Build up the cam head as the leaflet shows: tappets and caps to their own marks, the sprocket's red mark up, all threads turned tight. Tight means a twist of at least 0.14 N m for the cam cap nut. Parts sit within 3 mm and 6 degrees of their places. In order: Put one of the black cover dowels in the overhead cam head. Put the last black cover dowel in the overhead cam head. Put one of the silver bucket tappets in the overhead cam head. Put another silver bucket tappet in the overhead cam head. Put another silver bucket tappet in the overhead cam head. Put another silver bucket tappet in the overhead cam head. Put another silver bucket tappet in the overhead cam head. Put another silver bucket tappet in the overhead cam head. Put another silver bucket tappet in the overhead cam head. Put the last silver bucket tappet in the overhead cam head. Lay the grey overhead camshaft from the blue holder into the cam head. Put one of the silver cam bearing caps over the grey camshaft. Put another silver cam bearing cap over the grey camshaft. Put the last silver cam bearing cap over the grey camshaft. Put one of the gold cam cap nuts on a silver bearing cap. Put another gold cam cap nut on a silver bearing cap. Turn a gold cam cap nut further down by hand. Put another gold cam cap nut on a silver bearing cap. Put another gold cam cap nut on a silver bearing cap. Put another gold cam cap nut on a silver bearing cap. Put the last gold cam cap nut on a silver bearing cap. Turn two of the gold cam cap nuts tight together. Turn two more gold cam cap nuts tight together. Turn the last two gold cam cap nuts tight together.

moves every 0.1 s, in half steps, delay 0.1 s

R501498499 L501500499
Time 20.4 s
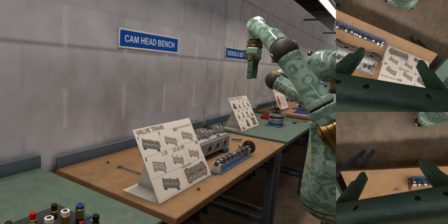C509 R699554679500600500457500410110e638514643 L592513583500600500456500410110e599484516

R504492496498504496500 L494506486500498500500
R507482490497508489500 L481514464500496500500
R513464477496518478500 L467524438500482500500
R520440464494532462500 L458534416500464500500
R522418447488544448500 L453540406500444500500
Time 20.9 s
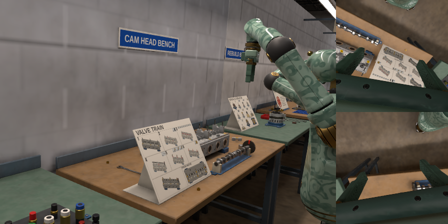C509 R701548676513599497448504415110e636516642 L587517574500600500466500406110e593484507

R521400432482552440500 L450542403500424500500
R513390423474558436500 L452542402499410499500
R502386418469560436500 L452540402499406499500
R485388413465560438500 L449540402500406500500
R468394411459560441500 L450542403500406500500
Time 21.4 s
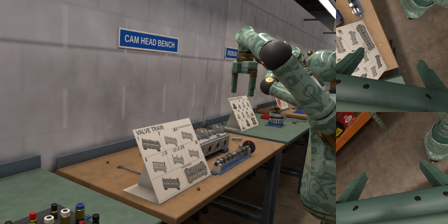C509 R704520656553574459420529447110e631522640 L573529547500600500542500409110e580490479

R451402412454556447500 L452542402499404499500
R432410414451554453500 L450542403499404499500
R416422418453552463500 L450542403497406500500
R400436422456548471500 L450542400497406500500
R391456430464546483500 L450540400499408501500
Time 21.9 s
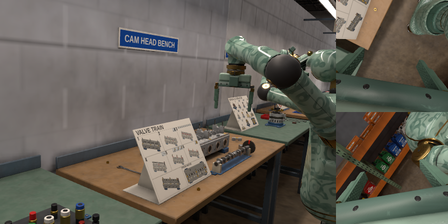C509 R686496632543523413417549473110e629530639 L559541520500600500597500477110e577501453

R381474438473544494500e509588519 L449540402500414500500
R376494446486542506500e526590531 L452542407499432499500
R375514456501540514500e547580546 L458542418497456500500
R377530466517538520500e565560556 L469540439497476500500
R383544477530536527500e584536566 L481536464
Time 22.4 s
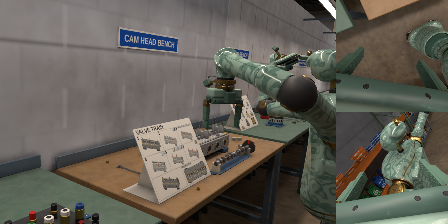C509 R652493617507511401411545498110e633552645 L546553496501600501592499539110e581514435

R385560487542534531500e592512568 L491526481499498501500
R388574495557532533500
R394586506568526532500
R400596520581520530500
R412606534587510523500
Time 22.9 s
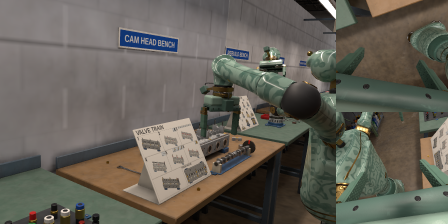C509 R621513615473555421407508536110e655553661 L544558492500600500591500541110e581518431

R428610543591502513500e548446519
R443614551589492500500e527448509 L500500500
R459614557583482486500e514448502
R476604556567476474500e506444497
R491588551549476467500e498446493
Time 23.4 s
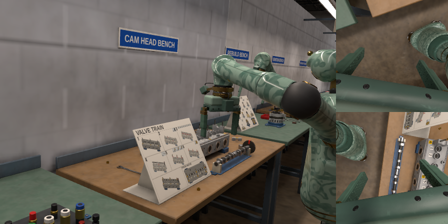C509 R604544628478596481404482521110e666539665 L544558492500600500591500541110e581518432

R500562538533480470500e494458492
R503538524517486478500e497472494
R503520514508494488500
R502506504504498496500
hold
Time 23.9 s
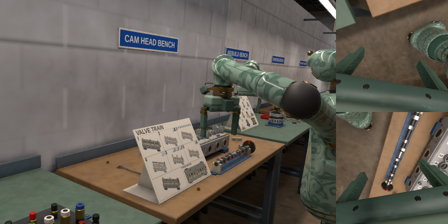C509 R604557635500600500400500506110e665529664 L544558492500600500591500541110e581518432

hold
hold
hold
R503498500 L501496499
R503486500e511474497 L503486500e500494500
R504468498e518442492 L503470500e499484501
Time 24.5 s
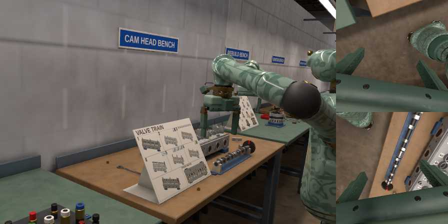C509 R604557635500600500400500506110e665529664 L544557492500600500591500541110e581518431

R504454498e518430489 L504454498e499476501
R503446497e516428488 L503446497e500470503
R501456499499500501500e512440490 L501456499e500468503
R500462500e511448491 L500464500e501468501
R499464501e508450491 L499464501e500468503
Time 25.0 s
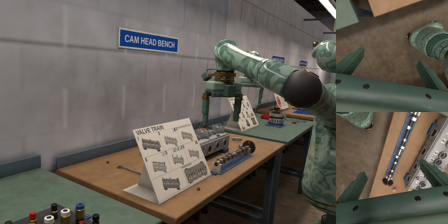C509 R604544635500600500400500506110e669512661 L544545492500600500591500541110e581511432

R499468501e505450491 L499468501e500470503
R499480501e505458494 L499478501e499478501
Re503478497 Le499492501
hold
L500500500
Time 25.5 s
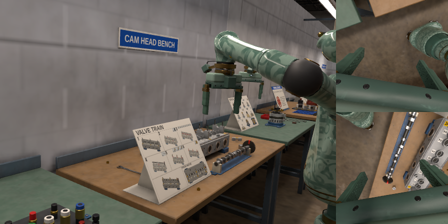C509 R604539635500600500400500506110e671500659 L544540492500600500591500541110e581504433

R500496500500500500500
hold
L501498499 B500499501
B501495504
B502488508
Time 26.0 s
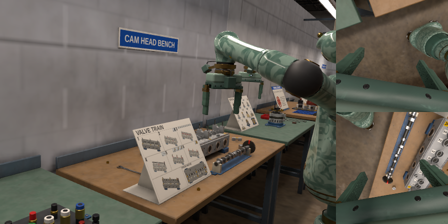C509 R603539635500600500400500506110e670500659 L544540492500600500591500541110e581505433

B503480513
B504474519
R503500503 B504467523
B506461527
B507455532
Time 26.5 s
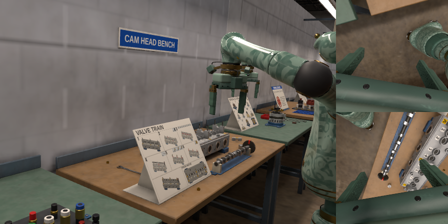C509 R600539643500600500400500499110e666500670 L551540497500600500588500547110e591505439

B508450535
B509446538
B509443540
B510440542
B511437544
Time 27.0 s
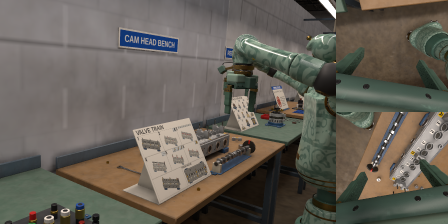C509 R592539660500600500401500485110e654500694 L564540507500600500581500559110e611505455

B511436545
B511437545
B511436545
B510437543
B510440541
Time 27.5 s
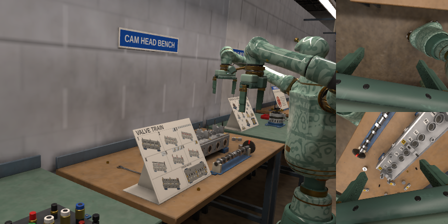C509 R579539678500600500405500468110e634500722 L578540523500600500569500572110e632505479

B510443540
B509447538
B508451534
B507455531
B506462527
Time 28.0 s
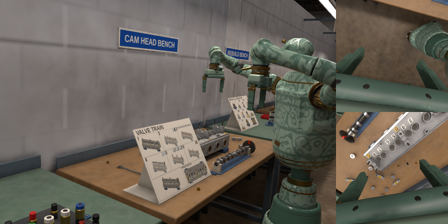C509 R565539691500600500411500455110e613500744 L586540538500600500558500581110e648505503

B505468523
B504474518
B503481513
B501488508
hold
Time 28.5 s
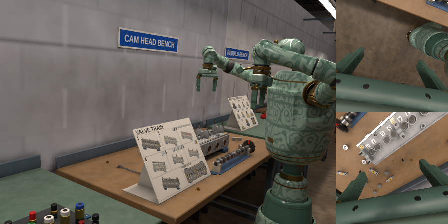C509 R558539697500600500414500448110e600500754 L590539546500600500552500585110e654505517

hold
hold
hold
hold
hold
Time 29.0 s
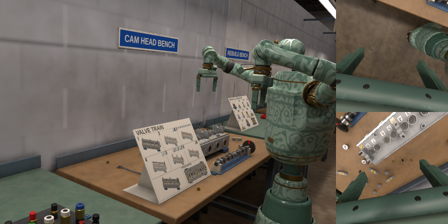C509 R557539697500600500415500448110e599500754 L590540546500600500552500585110e655505518

hold
hold
hold
hold
R492490508
R481488517500502500500
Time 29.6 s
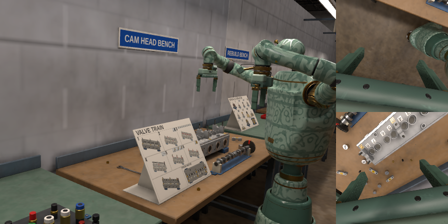C509 R558539697500600500415500448110e599500754 L590540546500600500552500585110e655505518

R464516533500506500500
R447548547500514500465
R437570555500524500500
R435582558500532500460
R442592552500536502460
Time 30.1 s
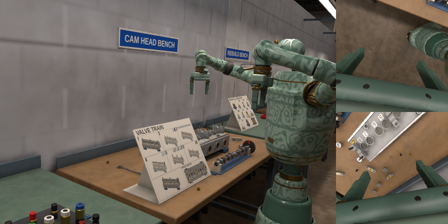C509 R546547707501600500409500458081e598505755 L590540546500600500552500585110e655505518

R451602544500538502460
R461610536500538502486
R469618527500538502500
R478620519500536502500
R487622513500532502500
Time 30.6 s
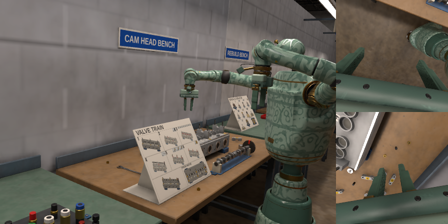C509 R533576719501600500400501492028e595520756 L590540546500600500552500585110e655505518

R492624508500524502500
R495622505498514502500
R498612502
R500602498
R502580498
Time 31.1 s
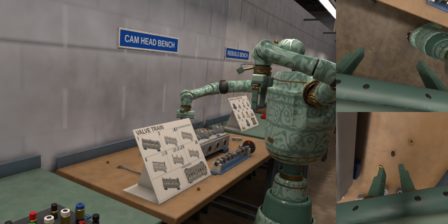C509 R531609721501600500401501510028e593536752 L590540546500600500552500585110e655505518

R502556498
R502528500
hold
hold
hold
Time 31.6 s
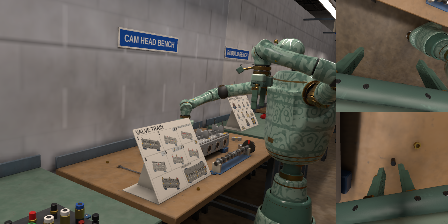C509 R531622721500600500401500510028e593543750 L590540546500600500552500585110e655505518

R495508497
R492516494
R494520493
R498522498
R500520500
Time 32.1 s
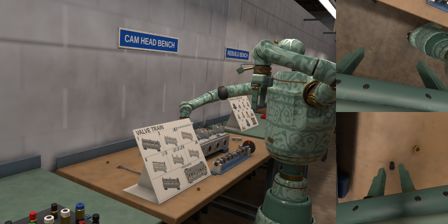C509 R529626720500600500401500510028e592545747 L590540545500600500552500585110e655505518

R502518500
hold
hold
hold
R500500502500500500472
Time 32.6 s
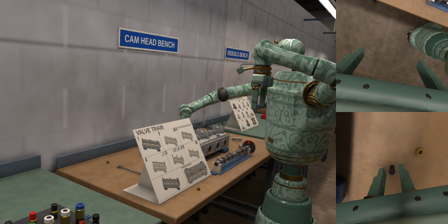C509 R530629720500600500401500510028e592547746 L590540546500600500552500585110e655505518

hold
hold
hold
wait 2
R501474494
R500448484
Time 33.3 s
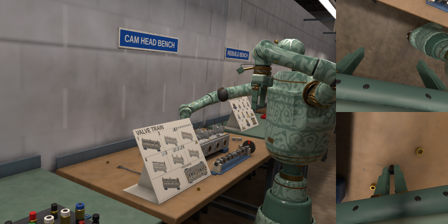C509 R529629720500600500401500510011e592547746 L590540546500600500552500585110e655505518

R501430461
R504422438
R503418423
R502418418
R502424411
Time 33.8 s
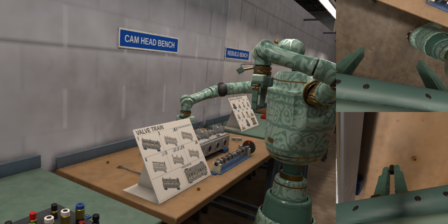C509 R530611707499600500401499510011e589538745 L590540546500600500552500585110e655505518

R503432405
R504448399
R502462393
R502480399
R502494411
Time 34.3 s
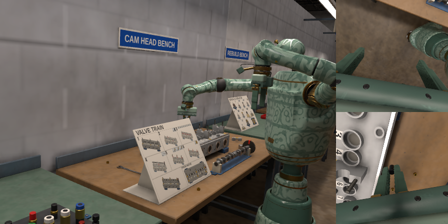C509 R530594680500600500401500510011e582530730 L590540546500600500552500585110e655505518

R502510438
R502520465
R501514485
R500504498500500500500
hold
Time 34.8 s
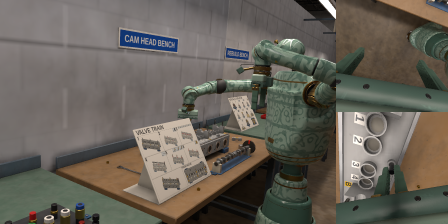C509 R530597665500600500401500510011e580532717 L590540546500600500552500585110e655505518

hold
R504504499
R504508499
R502508502
R502508502
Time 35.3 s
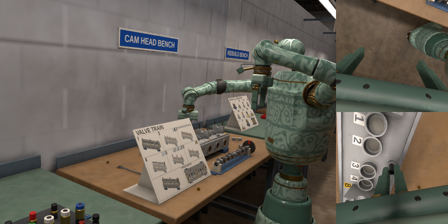C509 R530598665500600500401500510011e580532717 L590540545500600500552500585110e655505518

R500512500
R500514500
R502512500
R502510500
R500506500
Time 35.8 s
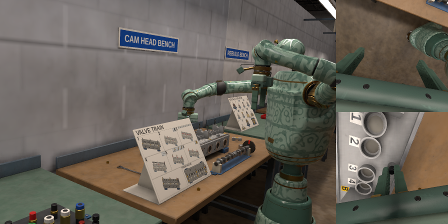C509 R531601665500600500401500510011e580534717 L590540545500600500552500585110e655505518

hold
hold
R502500500500500500511
hold
hold
R500498502
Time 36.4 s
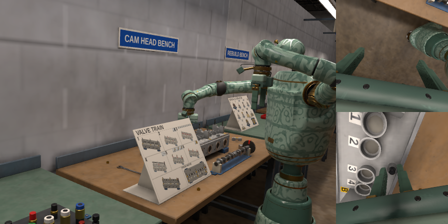C509 R531602665500600500401500510022e580535716 L590540545500600500552500585110e655505518

R500494502
R501474506
R506454515
R517454547
R526466580e517484591
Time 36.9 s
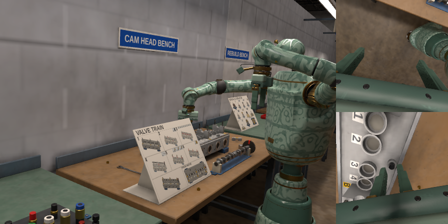C509 R531597667500600500401500510022e580531719 L590540545500600500552500585110e655505518

R534484603500500500500
R536498615500500500505
R539506616
R540510614502500498505
R547512614
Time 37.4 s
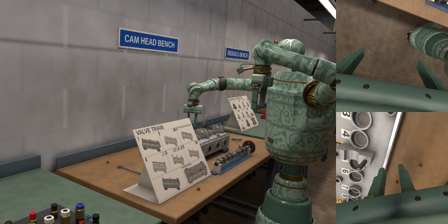C509 R540593694499600500401499510027e589529747 L590540546500600500552500585110e655505518

R550514612
R558516610
R563518605
R570520599
R575522596
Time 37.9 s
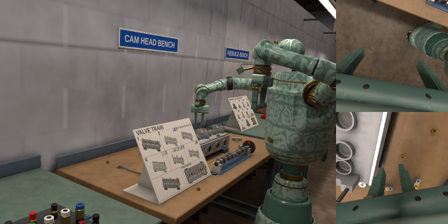C509 R554597724500600500401499510028e609529770 L590540546500600500552500585110e655505518

R580524590
R583524586
R586526581
R590528578
R589532576
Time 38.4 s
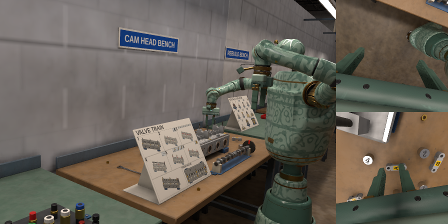C509 R576604748500600500401500510028e636529784 L590540546500600500552500585110e655505518

R586538573
R574546563
R556552549500500500500
R533552527
R515544511
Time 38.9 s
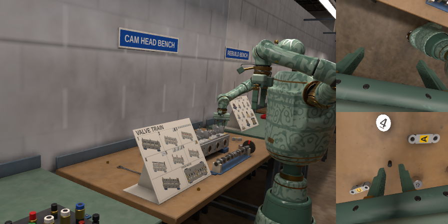C509 R598616766500600500401500510028e657525788 L590539546500600500552500585110e655505518

R503526503
hold
hold
hold
hold
R498508502
